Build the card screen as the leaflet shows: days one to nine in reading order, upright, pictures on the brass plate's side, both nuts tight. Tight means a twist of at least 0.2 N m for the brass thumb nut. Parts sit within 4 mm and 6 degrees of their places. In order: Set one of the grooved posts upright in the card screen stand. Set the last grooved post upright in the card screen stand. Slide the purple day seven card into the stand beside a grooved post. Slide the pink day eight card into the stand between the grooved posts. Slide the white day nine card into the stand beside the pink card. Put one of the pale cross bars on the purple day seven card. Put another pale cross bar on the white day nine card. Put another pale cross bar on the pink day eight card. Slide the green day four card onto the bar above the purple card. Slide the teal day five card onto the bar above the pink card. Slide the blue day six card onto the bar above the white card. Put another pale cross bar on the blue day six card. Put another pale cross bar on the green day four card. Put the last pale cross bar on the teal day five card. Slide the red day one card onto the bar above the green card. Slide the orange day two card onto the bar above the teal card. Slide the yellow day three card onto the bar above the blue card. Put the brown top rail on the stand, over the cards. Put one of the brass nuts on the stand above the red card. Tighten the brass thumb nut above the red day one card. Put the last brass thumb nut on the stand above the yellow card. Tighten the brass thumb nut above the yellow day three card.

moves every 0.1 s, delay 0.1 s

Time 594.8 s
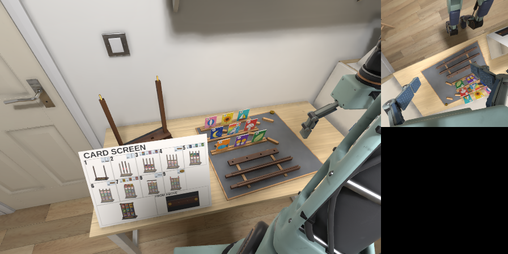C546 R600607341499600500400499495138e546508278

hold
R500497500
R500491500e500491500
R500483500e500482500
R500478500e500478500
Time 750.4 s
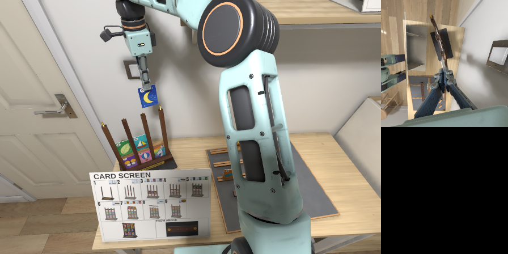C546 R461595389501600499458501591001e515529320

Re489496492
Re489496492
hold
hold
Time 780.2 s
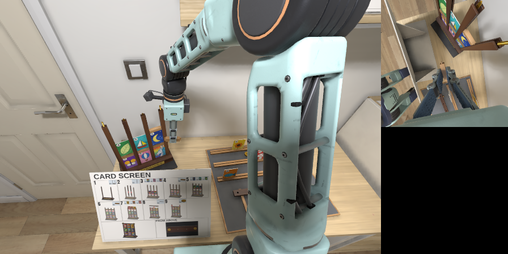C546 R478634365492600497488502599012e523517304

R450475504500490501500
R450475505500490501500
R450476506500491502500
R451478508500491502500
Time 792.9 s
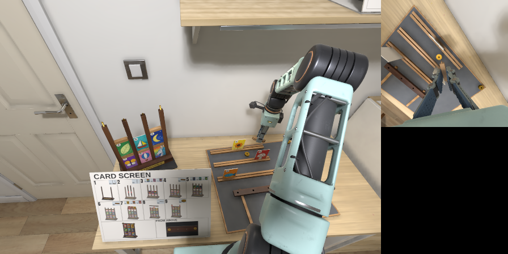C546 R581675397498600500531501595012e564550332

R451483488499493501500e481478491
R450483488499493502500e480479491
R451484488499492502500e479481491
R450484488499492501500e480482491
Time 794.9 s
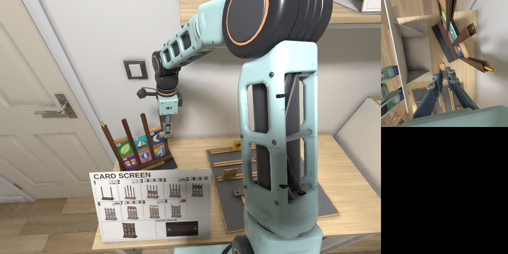C546 R472634372491600496473502596012e521522312

R461467504500493502500
R463468508499493502500
R466472511499494501500
R471480514500495501500
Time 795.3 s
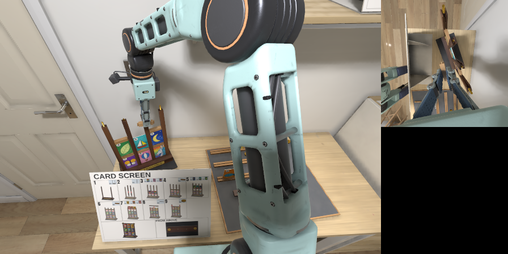C546 R455620375490599494463502593012e514525315

R477488516501495501500
R485495514
R491499511500498501500
R496501506
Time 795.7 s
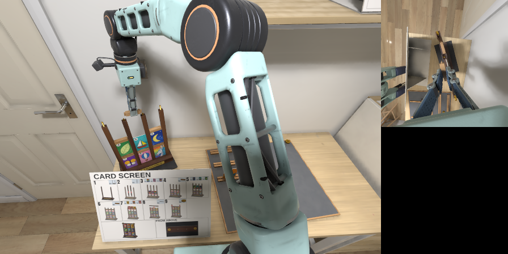C546 R447615380490599494458501591012e510530319

hold
hold
hold
hold
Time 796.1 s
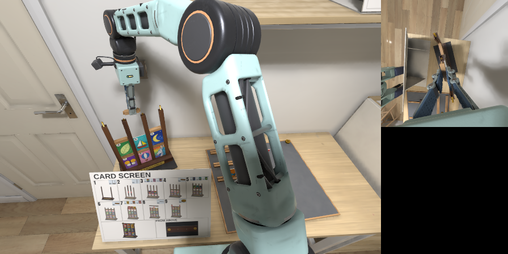C546 R445616381489599494457501590012e509531320

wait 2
R500504500501500498500
R499509500502500496500e497503502
R498511499e498503503
R500509500
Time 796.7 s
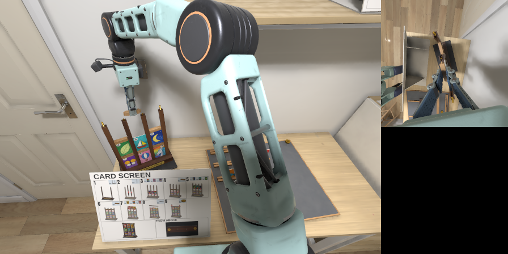C546 R445618381493600496457501590012e508532321

R500508500
R500507500
R501504500
R502502501
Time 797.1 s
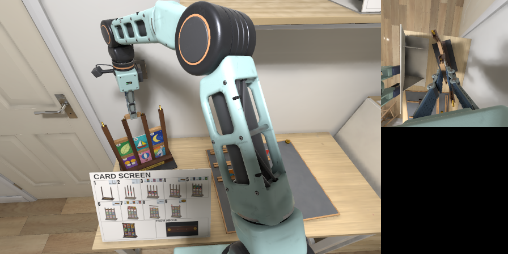C546 R445621381493600496457501590012e508532321

R501503501501500498500
R499505500502500495500
R497507499504500492500
R497507498504499492500
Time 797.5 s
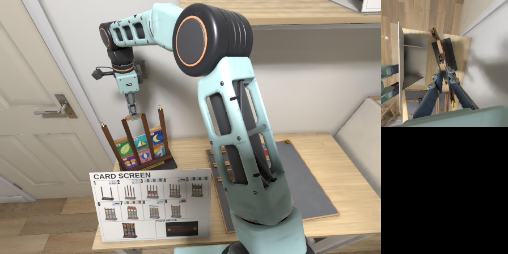C546 R445623381496600497457501590012e506533321

R499505499
R500502500501500498500
hold
hold
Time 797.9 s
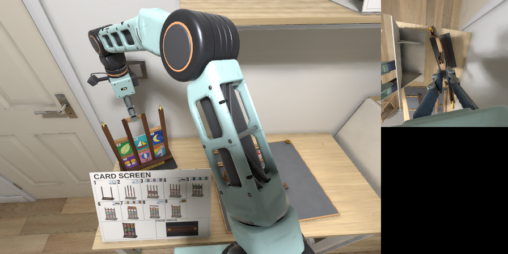C546 R445625381504600501456501590012e502534320

R500512500
R500525500
R500535500
R500536500500500501500
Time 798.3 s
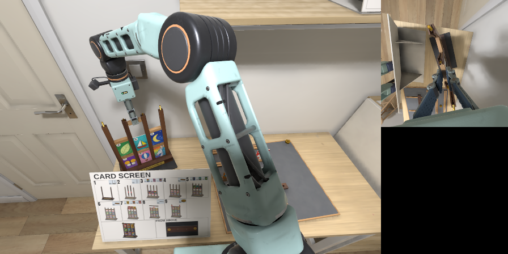C546 R445630381504600501457501590012e501535321

R500534499
R500530500
R500522500
R500513500
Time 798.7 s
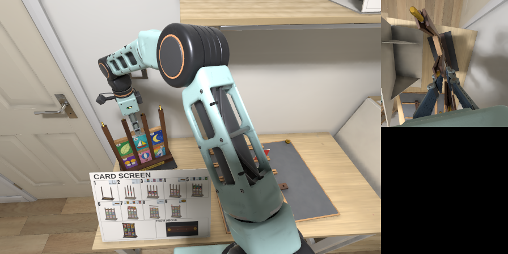C546 R445645381504600501456501590012e500540324

R500506500
hold
hold
hold
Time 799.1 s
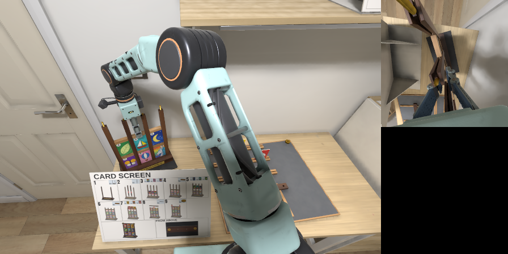C546 R445649381503600501457501590012e499541325

R500501500500500499514
R500501500500500499510
R500500500500500500500
hold
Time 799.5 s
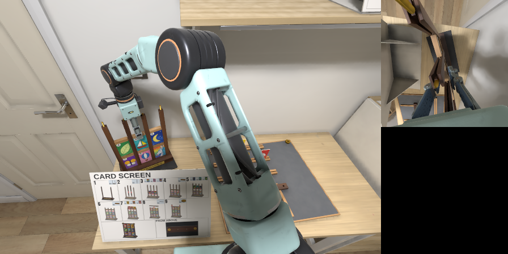C546 R445649381504600501457501590026e499541325

hold
hold
hold
hold
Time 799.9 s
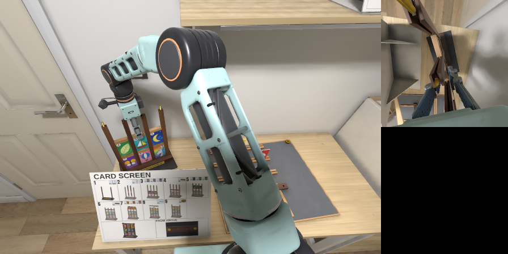C546 R445649381504600501457501590022e499541325

hold
R501489498
R503478494
R512478479
R523487467e521469478
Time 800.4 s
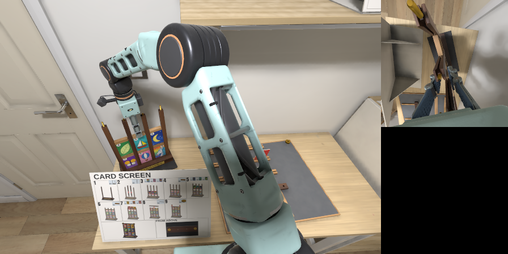C546 R446644380504600501457501590022e500538323

R536496470500501500500e526471480
R545503481499502500500e526478484
R550510493499503500500e525486491
R550512502499503500500
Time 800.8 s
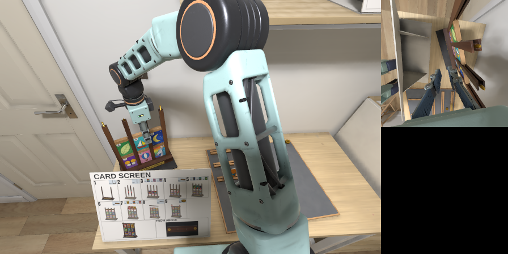C546 R460641368503600501458500591022e511526314

R550513506499503500500
R550513508499504500500
R551514508500504500500
R551514509500504500500
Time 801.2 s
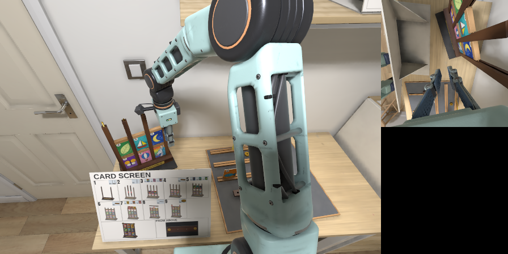C546 R482647370503600500463501593022e520523313

R551513508500504500500
R551513508500504500500e523503506
R550513509500504500500
R551514509500503500500
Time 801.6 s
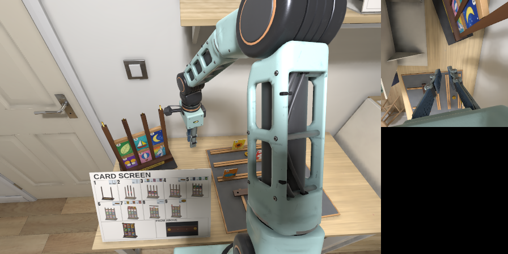C546 R504653373502600500468500595022e530523315

R551513509500503500500
R549512508500504500500
R550513508500504500500
R551513508500504500500
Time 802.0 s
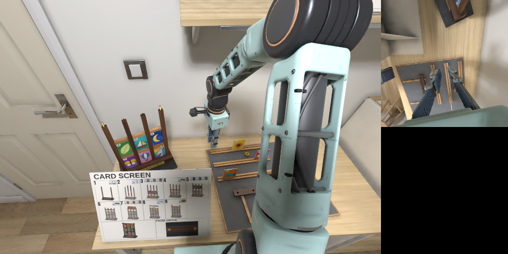C546 R528659377501600500474501597022e542527318

R551513508500504500500e527512507
R551513509500504500500
R551514508500504500500
R550513508500503500500
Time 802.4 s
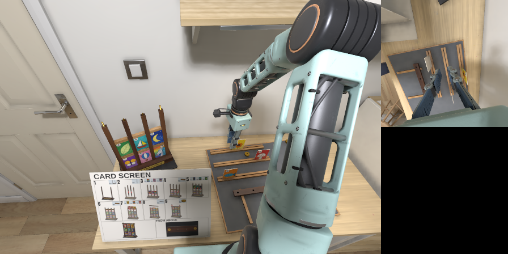C546 R548664381500600499479501598022e551531321

R551513508500503500500
R550513508501503500500
R548512508e526517504
R544511508501501499500e524518503
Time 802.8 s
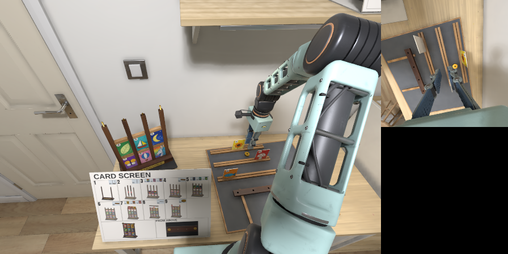C546 R569670384499600499484501599022e562538324

R536509507
R530508505
R521505504
R513503502
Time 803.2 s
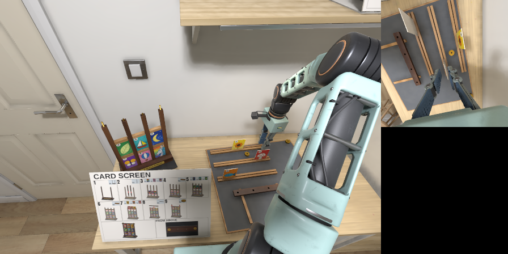C546 R586674387500600499485501599022e571545325

R506501501
R502500500
hold
hold
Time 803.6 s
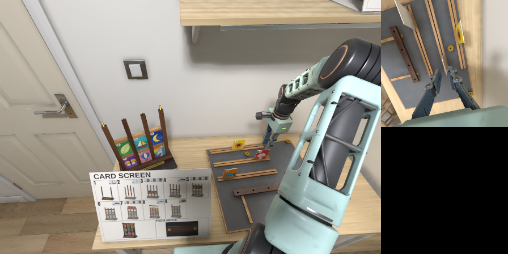C546 R589675388500600499485501599022e572546325

hold
R500509500
R501519500500501500500
R501523500
R500520500
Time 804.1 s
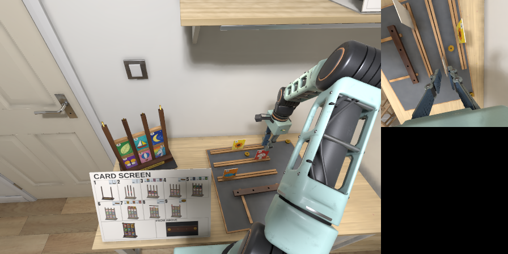C546 R590679388500600499485501599022e573549326

R500515500
R500510501
R500505501
hold
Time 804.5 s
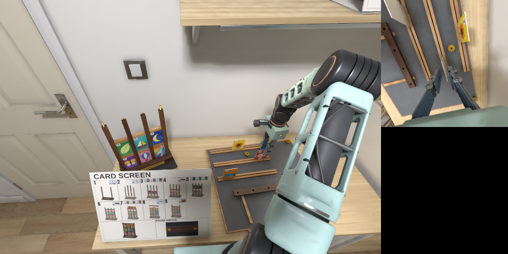C546 R590686388500600499485501599022e573553329

hold
hold
R500500500500500500478
hold
hold
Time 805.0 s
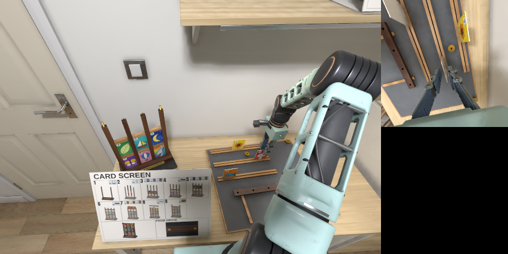C546 R590686388500600500485501599020e573553329

hold
hold
hold
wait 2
R500487500
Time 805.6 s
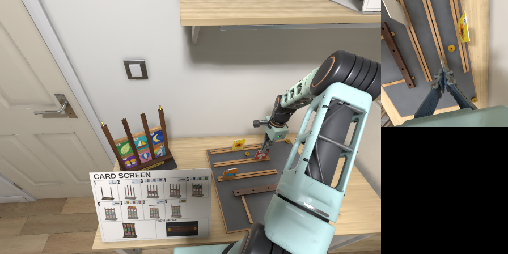C546 R590686388500600500485501599001e573553329

R498473499
R486465496
R472465494e485471487
R460469492499498500500e480471488
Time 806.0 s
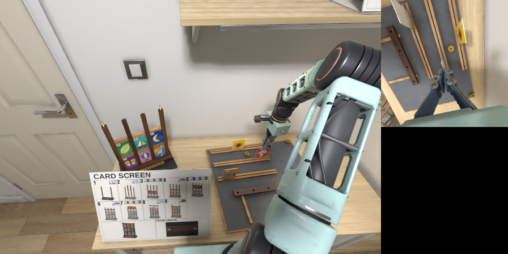C546 R587677387500600500485500599001e571546326

R454474490499497500500e477473489
R451478489499497500500
R451480489499498501500
R450481489499498501500
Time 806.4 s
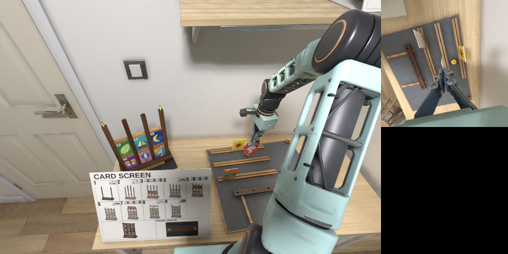C546 R568665383501600500482500598001e561534320

R449481489499497501500
R450482488500497500500
R450483488500498500500
R449483488499498501500
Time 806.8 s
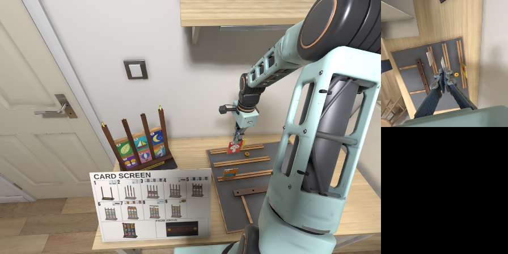C546 R544656377501600500478500598001e546524314

R449483488499497501500e482489489
R450483488499497500500e483490489
R449481489500497500500
R448480490500497501500
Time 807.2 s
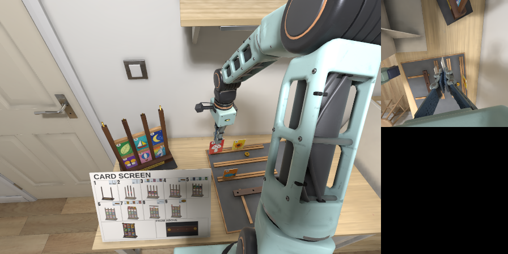C546 R522648372501600500474501597001e537519308

R450480490499498501500
R451480491499498501500
R450478493500497500500
R450476494500497500500
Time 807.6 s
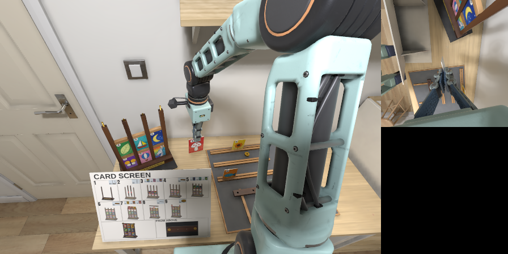C546 R503641368501600499471501596001e531517305

R451476494500497500500
R452475496500497501500
R452473498e488503503
R453472500499498501500
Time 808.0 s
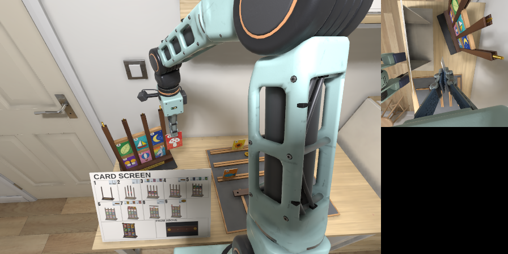C546 R482630366501600500467500594001e524516303

R454471502499497500500
R455471504500497500500
R455469506500497500500
R456468508500497501500
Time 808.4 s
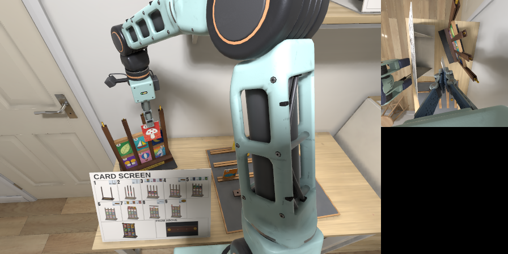C546 R462617367501600499463501593001e517519306

R457469509500498501500
R459471509500498501500
R461475509500498500500
R466480508501498500500
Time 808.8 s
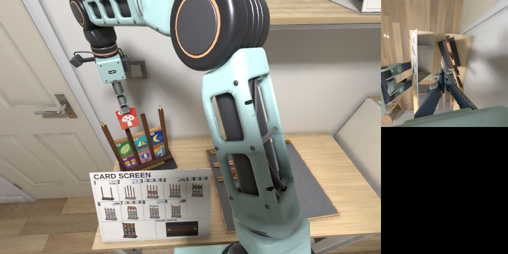C546 R443603370501600499460502592001e507525312

R472485506501498500500
R480490505
R486495504
hold
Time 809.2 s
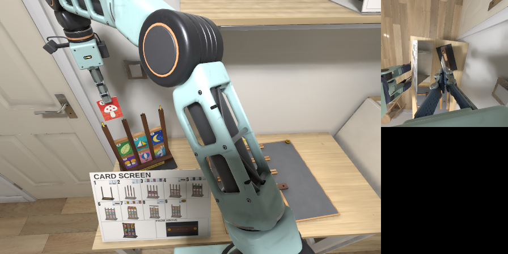C546 R430596373501600499458501591001e495534316

R498500500
hold
hold
hold
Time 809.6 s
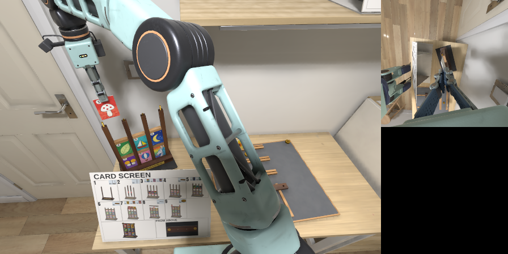C546 R428596373501600500458501591001e494535316

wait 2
R501500501
hold
R500503500
R500507500
R500510500
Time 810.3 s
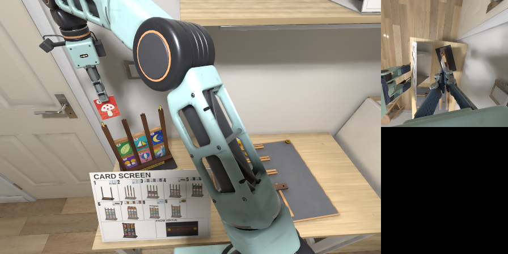C546 R428596373501600499458501591001e494535316

R500512500
R500513500
R500513500
R500513500
